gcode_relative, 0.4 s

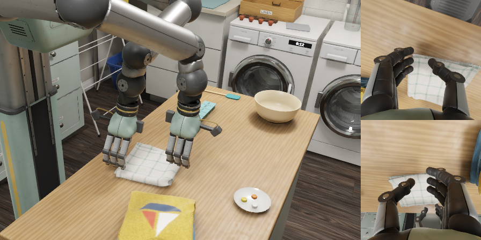R 560 -95 80, -5 0 -100, 10 -99 -1, 24, tips 0 -21 145, 23 19 146, 0 20 147, -23 19 147. L 384 -144 40, -8 -15 -99, -20 97 -13, 29, tips 0 24 145, 23 -23 147, 0 -23 146, -23 -23 147. Base. Camera 915 -909 708, -36 79 -50, 89 44 6

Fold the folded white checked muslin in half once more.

T1 G91 G1 X0.0 Y0.0 Z0.0 A0.0 B0.0 C0.0 S23.8
T2 G91 G1 X-0.3 Y14.6 Z2.4 A2.9 B0.2 C-4.0 S38.8
T2 M100 (thumb) 0.0 2.8 0.1
T2 M100 (index) 0.0 -3.8 0.1
T2 M100 (middle) 0.0 -3.8 0.1
T2 M100 (ring) 0.0 -3.8 0.1
